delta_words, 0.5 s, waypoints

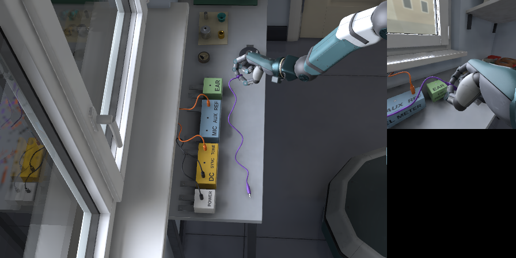R 13 1684 1122, -69 69 -20, -47 -22 85, 0, tips 18 37 105, 20 55 107, 6 45 63. Camera 1766, -6 87 49, 100 7 0

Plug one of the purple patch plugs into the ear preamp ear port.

R left 55 up 2 away 2 tipnear 18 cw 7 tipleft 20t501510494i501488493m500500500
